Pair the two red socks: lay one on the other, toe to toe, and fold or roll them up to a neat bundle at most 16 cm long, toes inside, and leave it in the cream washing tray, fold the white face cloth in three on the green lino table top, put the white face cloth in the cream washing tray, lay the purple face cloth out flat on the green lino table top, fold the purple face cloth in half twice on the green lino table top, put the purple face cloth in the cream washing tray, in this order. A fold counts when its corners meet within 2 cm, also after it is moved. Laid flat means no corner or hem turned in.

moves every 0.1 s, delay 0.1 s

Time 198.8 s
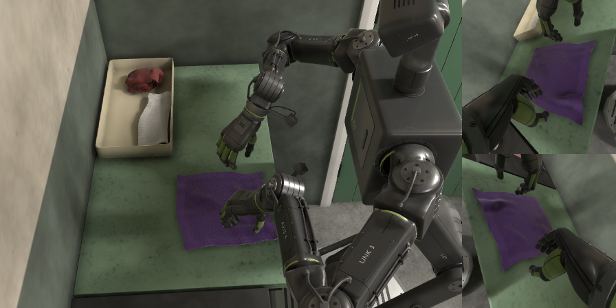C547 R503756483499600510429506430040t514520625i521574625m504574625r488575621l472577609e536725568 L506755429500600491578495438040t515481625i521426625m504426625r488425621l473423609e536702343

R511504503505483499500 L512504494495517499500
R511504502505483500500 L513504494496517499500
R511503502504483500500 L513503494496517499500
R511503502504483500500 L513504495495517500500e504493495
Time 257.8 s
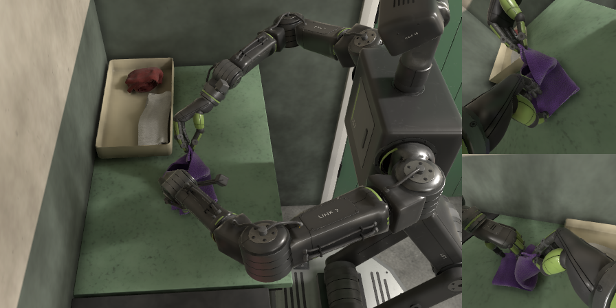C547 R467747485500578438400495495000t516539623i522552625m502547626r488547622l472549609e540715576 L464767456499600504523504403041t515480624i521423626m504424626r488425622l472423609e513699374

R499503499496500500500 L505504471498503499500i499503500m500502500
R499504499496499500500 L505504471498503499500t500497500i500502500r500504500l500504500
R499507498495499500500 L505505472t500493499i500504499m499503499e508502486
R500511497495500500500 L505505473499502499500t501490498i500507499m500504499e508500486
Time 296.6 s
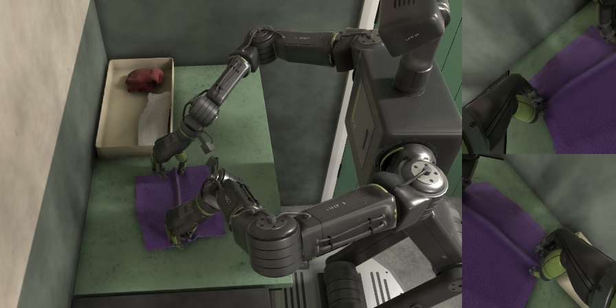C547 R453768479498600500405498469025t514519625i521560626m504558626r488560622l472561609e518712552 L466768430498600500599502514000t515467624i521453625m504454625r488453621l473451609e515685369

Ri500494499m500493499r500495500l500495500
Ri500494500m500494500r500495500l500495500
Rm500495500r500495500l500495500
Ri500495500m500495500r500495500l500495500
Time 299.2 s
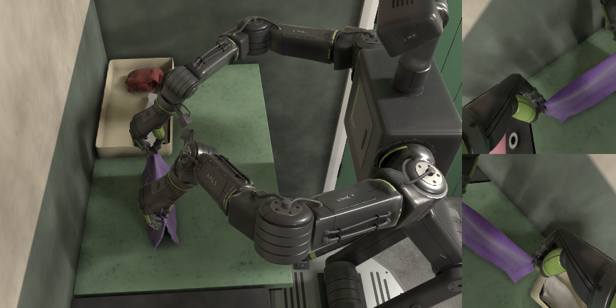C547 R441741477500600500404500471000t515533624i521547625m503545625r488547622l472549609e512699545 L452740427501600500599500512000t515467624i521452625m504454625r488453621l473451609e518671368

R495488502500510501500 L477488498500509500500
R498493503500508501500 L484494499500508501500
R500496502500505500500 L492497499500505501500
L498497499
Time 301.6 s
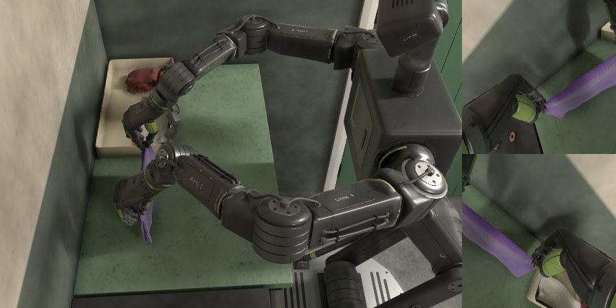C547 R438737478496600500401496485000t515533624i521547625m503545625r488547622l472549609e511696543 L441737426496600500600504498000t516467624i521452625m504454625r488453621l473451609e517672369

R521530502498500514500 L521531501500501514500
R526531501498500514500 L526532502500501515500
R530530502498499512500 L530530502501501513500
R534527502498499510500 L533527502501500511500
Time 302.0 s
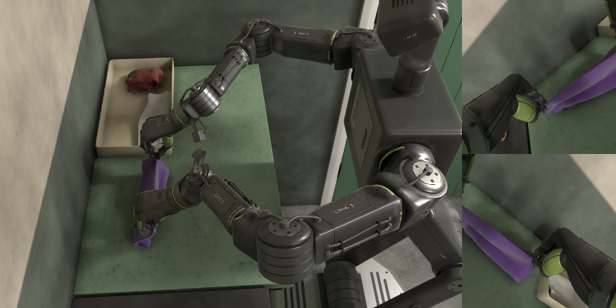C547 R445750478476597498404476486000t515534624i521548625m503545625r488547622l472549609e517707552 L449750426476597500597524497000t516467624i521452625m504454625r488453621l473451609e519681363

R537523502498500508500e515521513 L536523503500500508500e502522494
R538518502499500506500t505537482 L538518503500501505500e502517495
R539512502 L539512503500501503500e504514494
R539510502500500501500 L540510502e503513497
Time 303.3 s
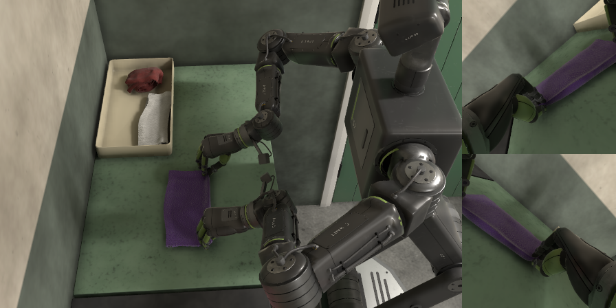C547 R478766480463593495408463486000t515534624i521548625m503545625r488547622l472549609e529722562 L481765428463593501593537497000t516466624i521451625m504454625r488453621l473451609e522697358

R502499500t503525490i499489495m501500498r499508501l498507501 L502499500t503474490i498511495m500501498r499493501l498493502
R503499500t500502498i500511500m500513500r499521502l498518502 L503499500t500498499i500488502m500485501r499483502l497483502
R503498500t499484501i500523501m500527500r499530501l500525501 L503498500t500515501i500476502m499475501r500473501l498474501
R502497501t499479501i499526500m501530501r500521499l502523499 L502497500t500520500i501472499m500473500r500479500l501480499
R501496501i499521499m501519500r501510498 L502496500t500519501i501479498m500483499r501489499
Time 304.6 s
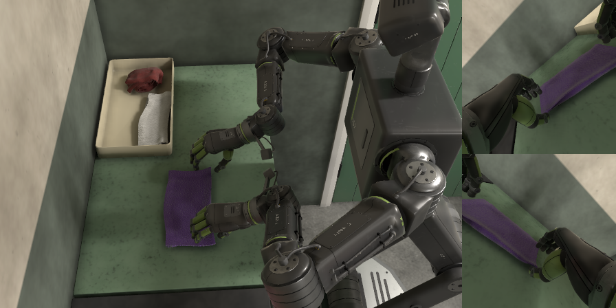C547 R480761480463593495408463486045t515517625i521577625m504577625r487577622l472579609e529720563 L483760428463593501593537497046t515484624i521423625m504423625r487423622l472420610e522695357

R498495500501495498500 L501496500498505499500
R494497499502491498500 L499498501498509499500
R492498499502487497500e502483510 L499498501497512498500
R491498498502485496500 L498497501496514497500
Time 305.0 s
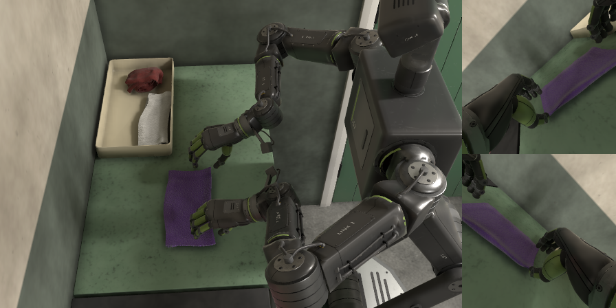C547 R479758480466594494409465479045t515517625i521577625m504577625r487577622l472579609e529717565 L483758428464593502593536489045t515484624i521423625m504423625r487423622l472420610e524691354

R491498498503484496500 L498497501496516497500
R491497498503484496500 L498497501496516497500
R490497499503484496500 L499497502496516497500e511496489
R490497499502484496500 L499497502496515497500
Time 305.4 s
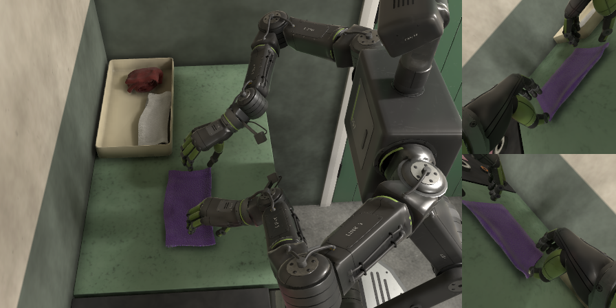C547 R474757479473596491415472456045t515517625i521577625m504577625r487577622l472579609e529709568 L482757429469595504589531466045t515484624i521423625m504423625r487423622l472420610e528686350

R490497498502484496500 L498497501496515497500
R491497498503484495500 L498497501496516497500e507493494
R491497497503484496500 L498497502497516498500
R491497497503484496500 L498497502497515498500e499481505
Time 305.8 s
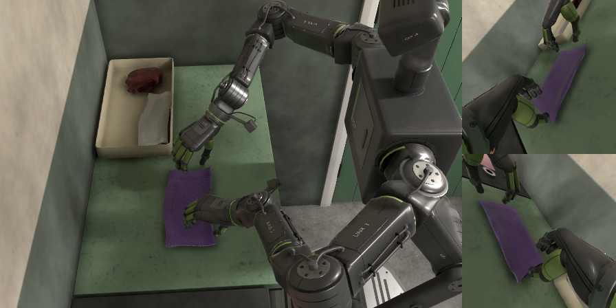C547 R470756478484598489428480433045t515517625i521577625m504577625r487577622l472579609e526698567 L481756430475597505578523441045t515484624i521423625m504423625r487423622l472420610e532683346

R490497498503484496500 L498496502496516497500
R490497499503484496500 L498496502495516497500
R490497499503484496500 L498496502496515497500
R490497498502484496500 L499497502496515497500
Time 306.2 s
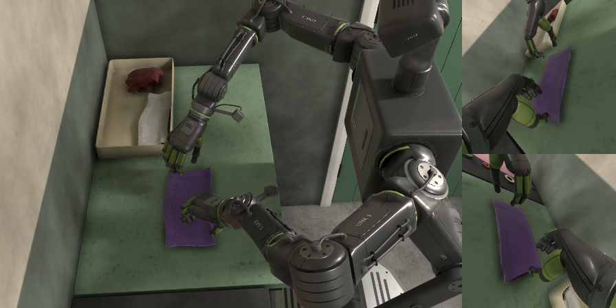C547 R465756477491599490443487419045t515517625i521577625m504577625r487577622l472579609e523692564 L480755431479598505564517425045t515484624i521423625m504423625r487423622l472420610e531673350

R492497497502484496500 L499497501496515498500
R495498497502488496500 L499497500496512498500
R497498498501491498500 L500497501497508498500
R497498498501493499500e494502490 L499498501498506499500e497501502
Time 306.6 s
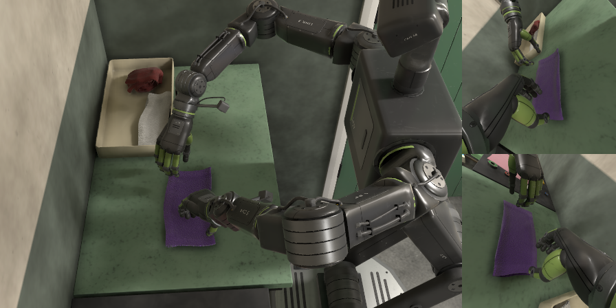C547 R461755476499600492461492408045t515517625i521577625m504577625r487577622l472579609e519695558 L479755431483599503547510413045t515484624i521423625m504423625r487423622l472420610e528661360

R497498499502494498500 L499499500498506499500e498506498
R496498498502493498500 L501499502499508499500e498511495
R494498498502489497500 L502499504498511498500
R492497497502486496500 L500498504497514497500
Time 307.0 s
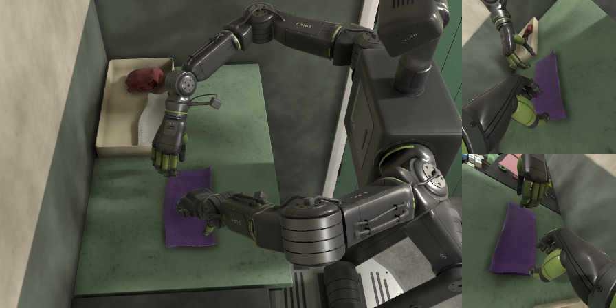C547 R460755475502600494471495404045t515517625i521577625m504577625r487577622l472579609e516696554 L479754432485599502539508408045t515484624i521423625m504423625r487423622l472420610e527662359

R492498497503485496500 L499498501496515497500
R492498497503486497500 L500497501496514498500
R495498498502489498500 L501497502498511498500
R498498499501494498500 L501498503499507499500
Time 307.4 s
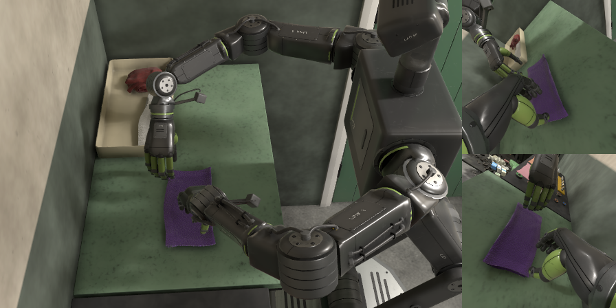C547 R456754474509600499492500400045t515517625i521577625m504577625r487577622l472579609e511698543 L478753432489599499518501402045t515484624i521423625m504423625r487423622l472420610e526675354

R500498501500497499500
R501498501500499500500
hold
R501499500
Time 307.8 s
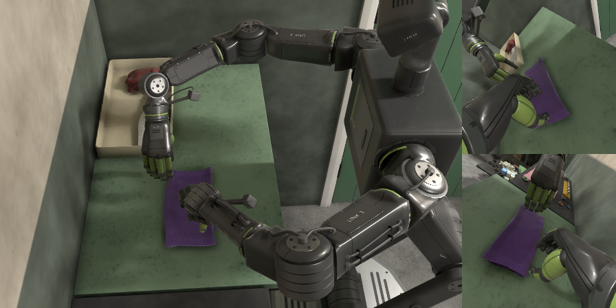C547 R455754474510599500499500400045t515517625i521577625m504577625r487577622l472579609e510698539 L478753433490599499512500401045t515484624i521423625m504423625r487423622l472420610e526676355

R501500499r500501500l500501500 L501500501r500499500
R502503493500500501500 L501503507500501501500
R504506486499499501500 L501506515
R505509479499497502500 L501509523501502502500
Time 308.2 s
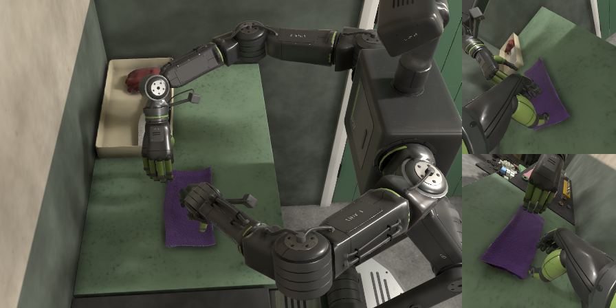C547 R455755470510600500499500400045t515517625i521577625m504577625r487578622l472580609e509699537 L478755436489599499511500401045t515484624i521423625m504423625r487422622l472420610e524677357

R505511473499497503500 L501511528501502503500
R506512470498497503500e496506481 L501513531501502504500e483501526
R507513471498497502500 L501513530501503504500e484502526
R506512475499498502500 L501512526501503503500e487504522
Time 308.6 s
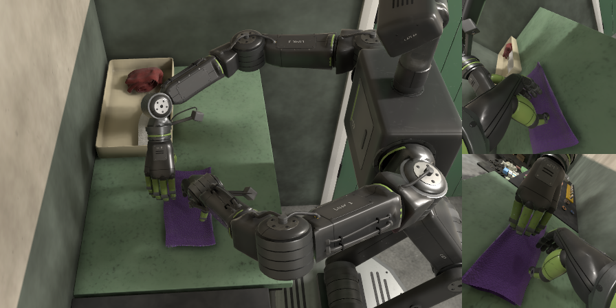C547 R457760460506600498503498400045t515517625i521577625m504577625r487578622l472580609e508702532 L478760447485599501508502400045t515484624i521423625m504423625r487422622l472420610e519678364

R505513480499498502500 L502512521501502502500
R502512489 L501512512
R502512496 L502512504
R502509500 L501509501
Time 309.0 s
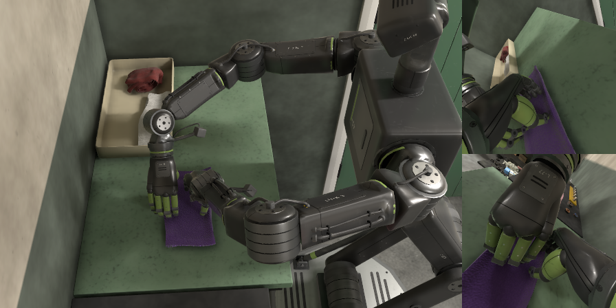C547 R458766452505600497506497400045t515517625i521577625m504577625r487578622l472580609e508705525 L478766454483599502506503400045t515484624i521423625m504423625r487422622l472420610e514679372

R502506501 L501506500i500499500
R501506501 L501505500
Rm499501501
Ri501501501 Li501498500
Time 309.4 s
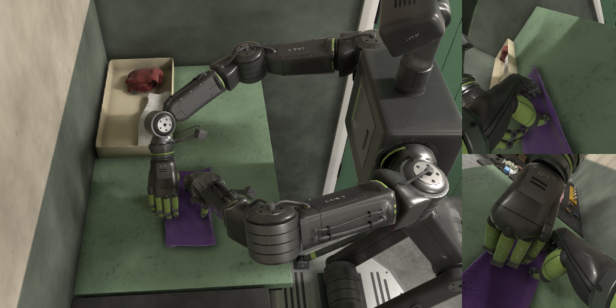C547 R458767452504600497506497400045t515516624i521577625m504576625r487578622l472580609e508706525 L478767455482598502506503400046t514484624i521424625m504423625r487422622l472420610e514681373

Rt501501500m499502501 Lt501499500i501497500
Rt500505500i500496501m500496501r500494500l500496500 Lt501495500i500503500m500505500r500505500l500503500
R501505500i500495500m500495500 L501505500t500495500
R501505499i500494500r500494500l500496500 L501505501i500504501m500505500r500506500
R501505500500500500500t500501500i500493500m500494500r500494500l500496500 L500504501500500500500t500499500m500505500r500506500l500503500
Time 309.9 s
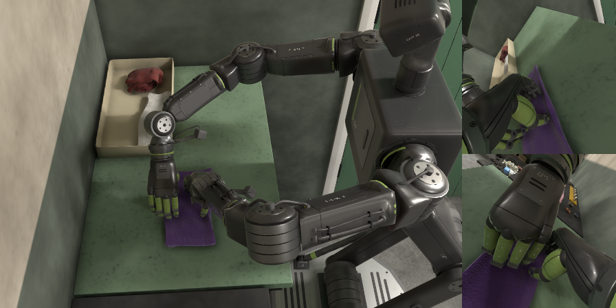C547 R458767452504600497506497400043t515516625i521574626m504574625r487573622l472576609e508706524 L478767455483598502506503400043t515485624i521426625m504427625r487426622l472423610e514681373

R501505500i500493500r500494500l500496500 L500504501i500504500m500505500r500506500l500503500
R501505500i500493500m500495500r500494500l500496500 L501505501i500505500m500505500r500506500l500503500
R501505500i500492499m500494500r500494500l500495500 L501505501i500505500m500505500r500506500l500504500
R501505500499500500500t500503500i500491499r500494500l501495500 L500504501500500500500t501498500m500505500r500506500
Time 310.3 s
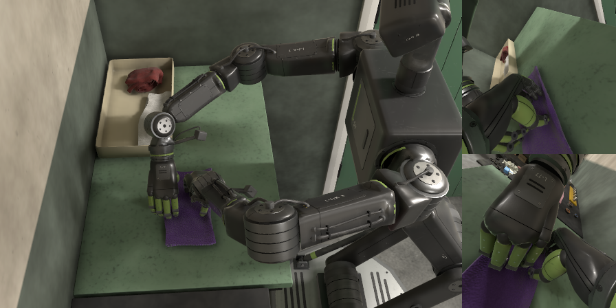C547 R458767451504600497506497400040t515513625i521567626m504568625r487565622l472571609e508706523 L478767456482598503506504400040t514487624i521430625m504433625r487435622l472427610e513681374

R501505500i500492499m500495500r500494500l501494500 Li500505500m500505500r500506500l501504500
R501505500i500493500m500495500r500494500l500494500 L501505500i500505500m500505500r500506500l501505500
Ri500494500m500495500r500494500l500494500 L501505501501500500500i500506500m500505500r500506500l500506500
R501505500499500499500i500493500m500495500r500494499l500494500 Li500506500m500506500r500506500l500506499
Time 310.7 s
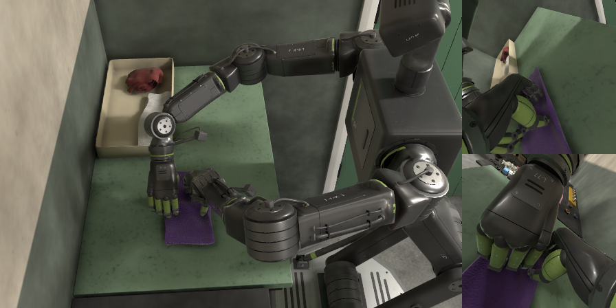C547 R458767450504600496506496400035t515511625i521560626m504562625r487557622l472563610e508707523 L477767457482598504506505400037t514489624i521434626m504439626r487442622l473433610e513681374

R501505499i500492499m500495500r500494499l500494500 L500505500i500506500m500506500r500506500l500506499
Ri500491499m500495500r500494500l500494500 L500505500i500502500m500506500r500506500l500506500
R502505500499500500500i500491499m500495500r500495500l500494500 L501505500500500499500i500501499m500506499r500506499
R502505499i500492499m500495500r500495500l500494500 L501505500501500499500m500506499r500506499l500505500
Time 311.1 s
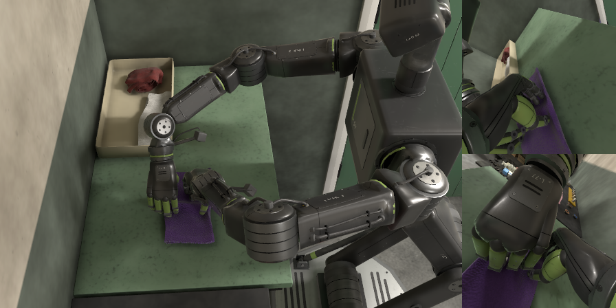C547 R458767450504600495506495400030t515511625i521554626m504557625r487551622l472557610e508707523 L477767458482598504506506400033t514489624i521437626m504445626r487448622l472439609e513682374

Ri500494498m500495500l500494500 L501505500m500506500l500506500
R501504500498500499500m500495500l500495500 L501504500501500500500m500505500l500506500
R501504501m500495500 L501503499t501491500m501500500r501495500l501503500
R501503503m500495500 L501503498t502475497i499508498m501504497r500496500l501502500
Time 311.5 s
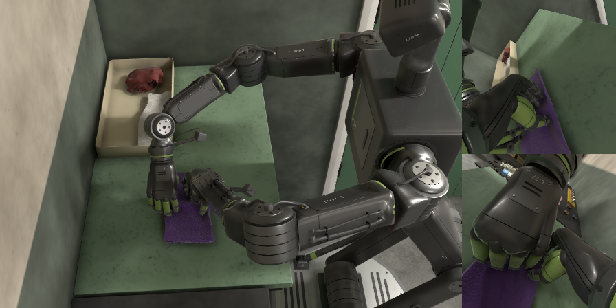C547 R458767449504600494505494400024t515510625i521548625m504551626r487547622l472550610e508707523 L477767458482598505506507400030t514489624i521437625m504450626r487452621l472446609e513683373

R501503504t500521498i499496499m500497499 L501502497501500500500t504460491i499516495m501508495
R501503504498500500500t502536493i498489495m500494496 L502502497t505455484i499521492m501512494r500501500l500502500
R502503503t504547485i497481491m500490494 L502502498t505466486i499518493m501511495r500503500l500504500
Rt504542483i498481489m501489494 L503501499501501500500i499515494r500504500
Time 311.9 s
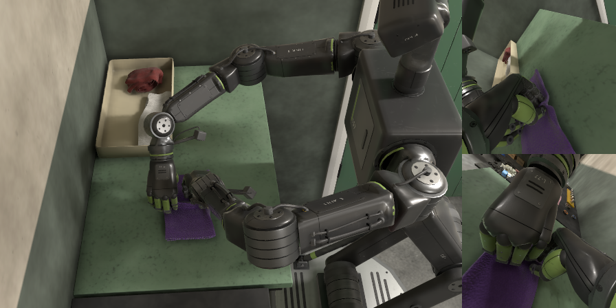C547 R458767450504600493505492400007t515524624i520546624m504548625r487547622l472549610e508708524 L477767457482598506506508400001t514467622i520447622m503452624r487450621l472448609e514683372

Rt505540483m502488494 Lt505470486i500515494m503511495
Rt505540483m503489495 Lt506469486i502515494
Rt505540483 Lt506468485i502516493
Ri497480489 Lt506467485i501517493
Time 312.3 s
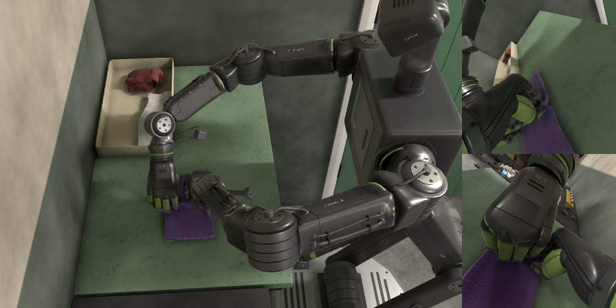C547 R458767450504600492505492400004t515527624i521547624m504547625r487547622l472549610e508708525 L477767457482598507505508401001t514466622i518449623m503452625r487453621l472451609e514684371

R502499500501499500500 L501498499499500499500
R502495500502499499500t504540482 L502494499498500499500t505466484i499518492
R501487498503500499500 L502486500496500499500m503512494
R501477497505500499500m502488493 L502476501495500498500t505465483i499518491e500478508
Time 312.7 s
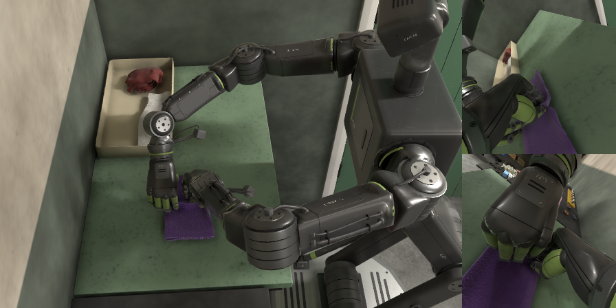C547 R458766450505600494506494400004t516528624i521547625m504547626r487547622l472549610e508707524 L477765456483598505506506400000t514467623i520450624m502452625r487453621l472451609e514683371

R502468494505500499500e496477488 L502467498495499498500i500518491e504477502
R502463490503500499500e496476486 L502463493e508480493
R501460484502500499500e497477482 L502460486498500499500e512483485
R501460481501500499500 L503460482e514487481
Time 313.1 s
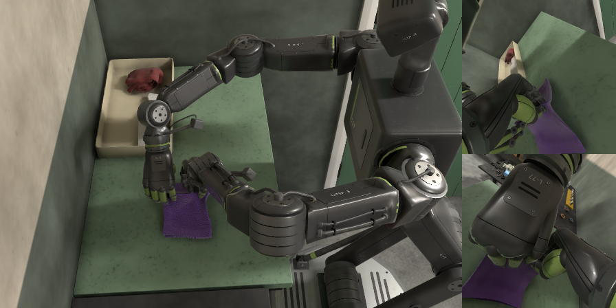C547 R458752447507600500506500400004t516528624i521547625m503547626r487547622l472549610e506698521 L478751454485599499506500400000t514467623i520451624m503452626r487453621l473451609e516673371

R501463476499500499500 L503463477498500498500e515489480
R502469472496500499500 L504470472496500498500e516490480
R503479468494500499500 L504479467494500499500e516491482
R503487465492501499500 L504487464492500499500e514492485
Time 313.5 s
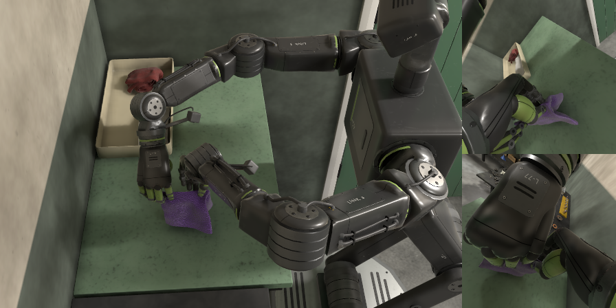C547 R459737433509600496506495400004t516528624i521547625m503547626r487547622l472549610e506690509 L479736441486599494506495400000t514467623i520451624m503452626r487453621l473451609e525666361

R503493469492501500500 L503493469492500499500
R502496479494500500500 L502496479494500499500
R501498491 L502498490
R501498498 L502498498498500500500
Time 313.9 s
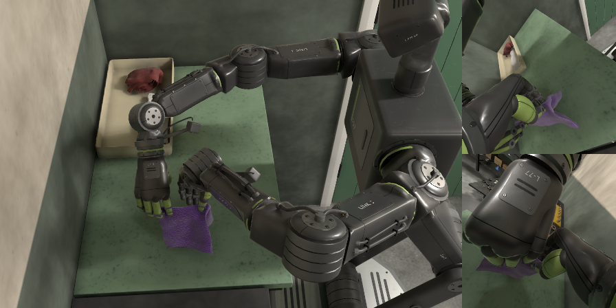C547 R459735423510599488506487401004t516529624i521548625m503547626r487547622l472549610e507692502 L479734430487598486506487401000t514467623i520451624m503453626r487453621l473451609e528664357

hold
hold
L501499501
hold
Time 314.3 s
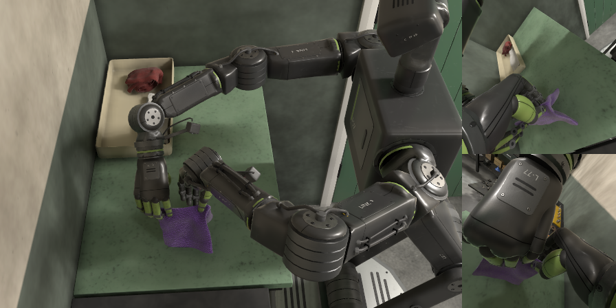C547 R459735422510599487506487401004t516529624i521548625m503547626r487547622l472549610e507692501 L479734430487598485505486401000t514467623i520451624m503453626r487453621l473451609e529664357

hold
hold
R502499502
hold
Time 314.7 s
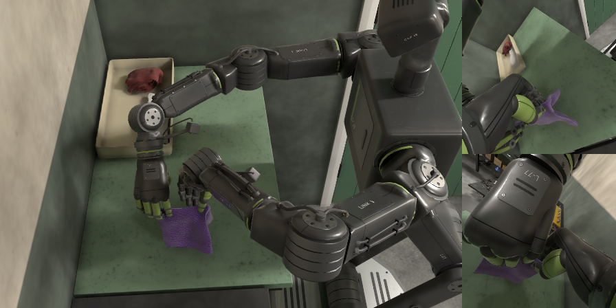C547 R459735422510599487506487401004t516529624i521548625m503547626r487547622l472549610e507692501 L479734430487598485506486401000t514467623i520451624m503453626r487453621l473451609e529664357

hold
hold
hold
hold
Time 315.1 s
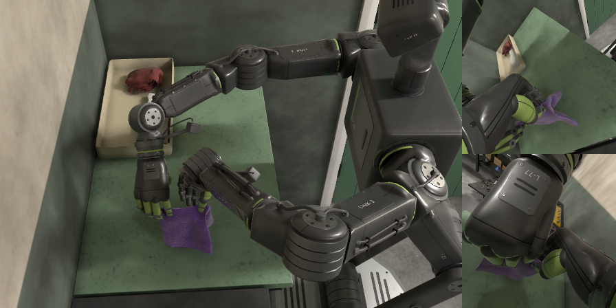C547 R459735423510599487506487401004t516529624i521548625m503547626r487547622l472549610e507692501 L479734430487598485506486401000t514467623i520451624m503453626r487453621l473451609e529664357

hold
hold
hold
hold
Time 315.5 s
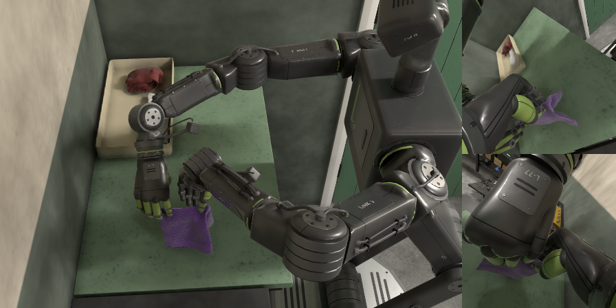C547 R459735422510599487506487401004t516529624i521548625m503547626r487547622l472549610e507692501 L479734430487598485506486401000t514467623i520451624m503453626r487453621l473451609e529664357

hold
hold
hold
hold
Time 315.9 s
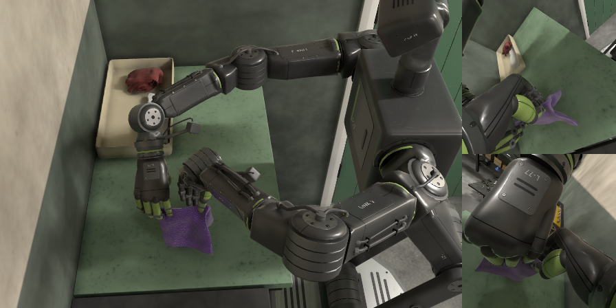C547 R459735422510599487506487401004t516529624i521548625m503547626r487547622l472549610e507692501 L479734430487598485506486401000t514467623i520451624m503453626r487453621l473451609e529664357

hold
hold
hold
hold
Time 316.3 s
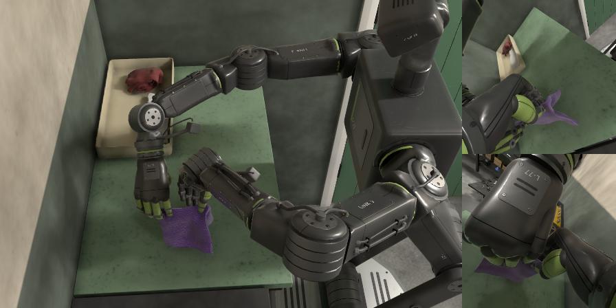C547 R459735422510599487506487401004t516529624i521548625m503547626r487547622l472549610e507692501 L479734430487598485506486401000t514467623i520451624m503453626r487453621l473451609e529664357

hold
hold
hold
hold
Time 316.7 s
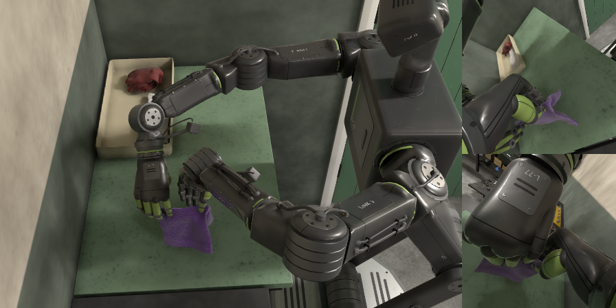C547 R459735422510599487506487401004t516529624i521548625m503547626r487547622l472549610e507692501 L479734430487598485506486401000t514467623i520451624m503453626r487453621l473451609e529664357

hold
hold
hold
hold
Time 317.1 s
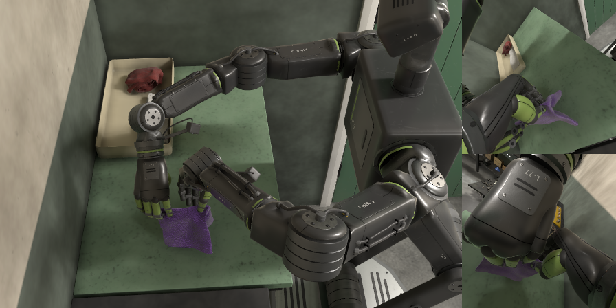C547 R459735422510599487506487401004t516529624i521548625m503547626r487547622l472549610e507692501 L479734430487598485506486401000t514467623i520451624m503453626r487453621l473451609e529664357

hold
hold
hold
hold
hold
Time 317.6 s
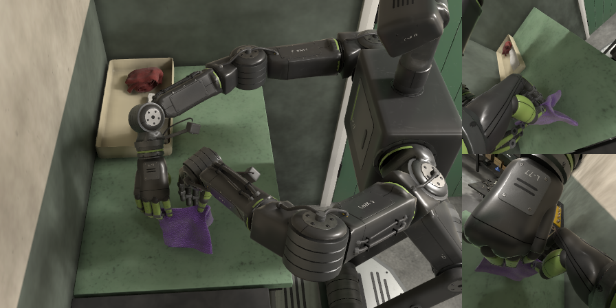C547 R459735422510599487506487401004t516529624i521548625m503547626r487547622l472549610e507692501 L479734430487598485506486401000t514467623i520451624m503453626r487453621l473451609e529664357

R501504503499500501500 L502504503
R501510506498500501500 L502511505499500500500
R501518511496500500500 L501519510496500500500
R500523517494500499500 L500523517494500500500e483499524
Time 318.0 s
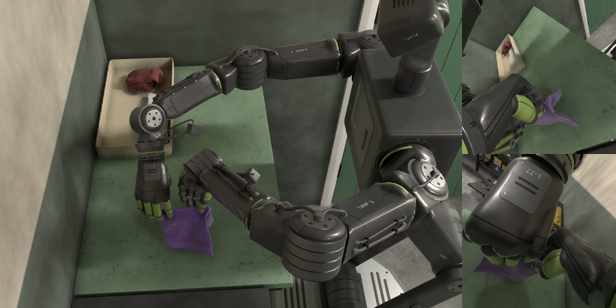C547 R459737423509599486506486401004t516529624i521548625m503547626r487547622l472549610e507693503 L479737431487598485506485401000t514467623i520451624m503453626r487453621l473451609e528665357

R500523525493500499500 L499522525493500500500e480495534
R500517532493500500500 L499517532492500500500
R500512536493500500500 L500512536493500500500
R500509537494500500500e504511532 L500509537495500500500
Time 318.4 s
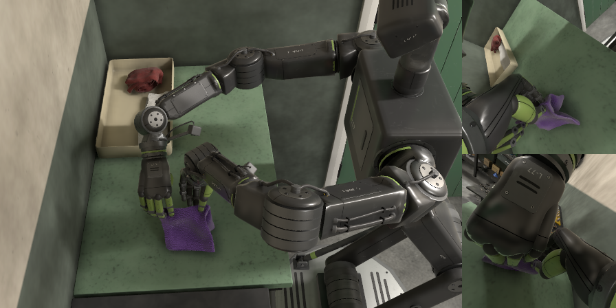C547 R458747433510597477506476403004t516529624i522548625m503548626r487547622l472549610e506703516 L478746440488596475506475403000t514467623i520451624m503453626r487453621l473451609e520663371

R500510536496500500500 L500510537496500500500i499518491
R500511535498500499500 L499511536497500500500
R500514534499500499500 L499513535
R499514533 L499514534e488523525
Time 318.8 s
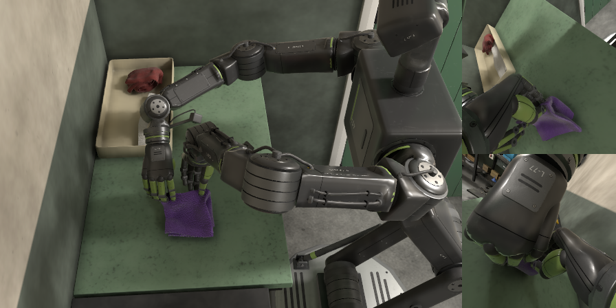C547 R458752448510595471505470405004t516529624i522548625m503548626r487547622l472549610e509707529 L478751456489594468505469405000t515467623i521451624m503453626r487453621l473451609e513664388

R499515533 L500515533e488531521
R500514531 L500515531e490531521
R500513529 L500514530e493525523
R500511527500499500500 L500511528
